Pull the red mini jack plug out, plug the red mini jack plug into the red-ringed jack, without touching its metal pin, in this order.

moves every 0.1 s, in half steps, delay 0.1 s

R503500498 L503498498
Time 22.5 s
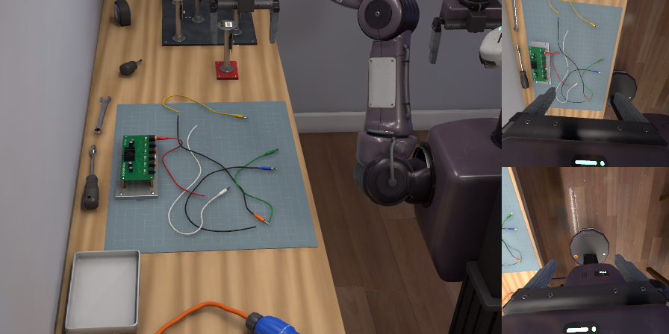C537 R613699599500600500599500510110e681654567 L500697609500600500600500509110e567661572

L502498496500502500500
L499500496497506500500
L493502493496516498500
R502498499 L486506490494528499500
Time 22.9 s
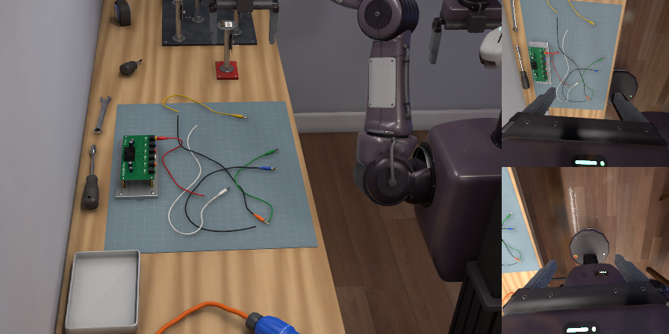C537 R613699599500600500599500510110e681654567 L499697609500600498600500506110e567661572

L479508488492540499500
L472512485488550496500
L465514485485560493500e478510513
L460516484484572491500e473512514
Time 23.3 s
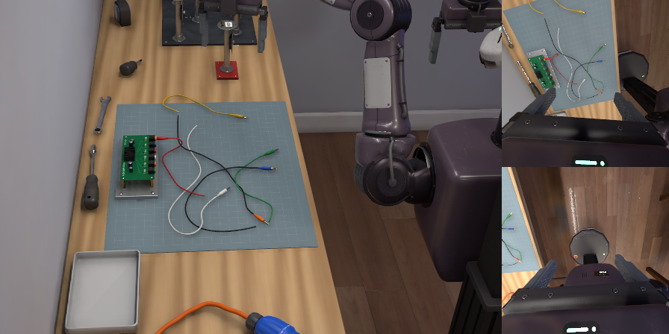C537 R613699599500600500599500510110e681654567 L494700607501600490596496472110e563661572

L453520484486580490500e470510509
L445524485486588488500e466508507
L439528486485596486500e464510508
L437532490486604483500
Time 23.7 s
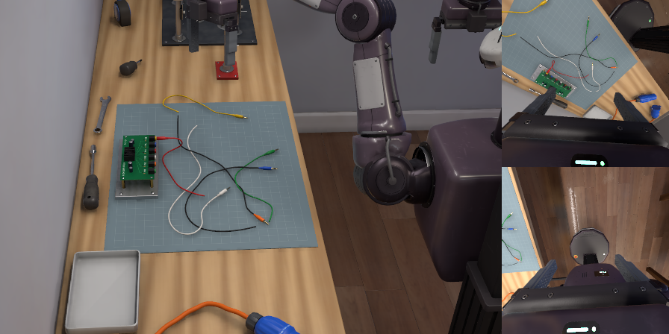C537 R613699599500600500599500510110e681654567 L482705604501597478559482421110e557663574

L436536496488608479500
L435540501488612476500
L434544507490618475500
L438548512492620474500
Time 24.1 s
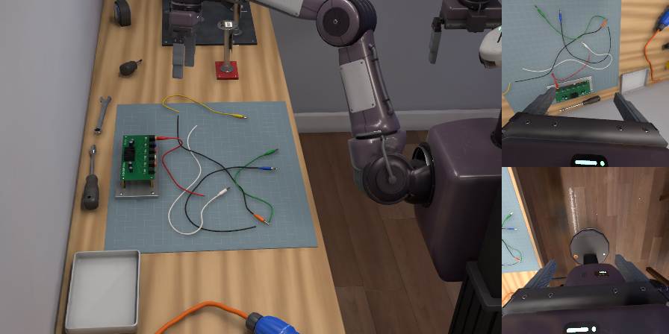C537 R613699599500600500599500510110e681654567 L467714604495595469476469408110e549666575

L445552516493620473500
L453554520495618472500
L460556523496618473500
L468556525499616474500
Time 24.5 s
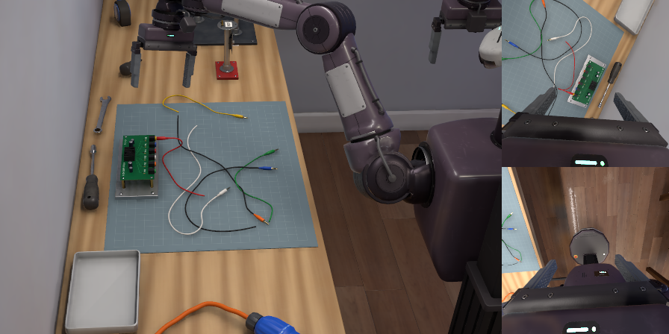C537 R613699599500600500599500510110e681654567 L455726608488595472408479468110e539670575

L478554525502610474500
L486552522503604476500
L495550521504600478500
L503544518507592478500
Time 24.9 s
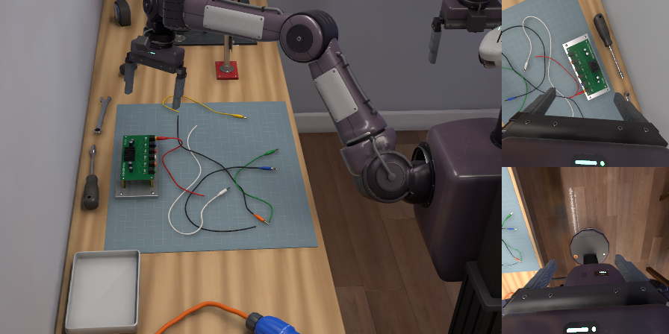C537 R612699599500600500599500510110e681654567 L450739614487598483413497549110e532674575

L509540516508582480500
L512534514509574484500
L514528510508564487500
L515522504506554488500
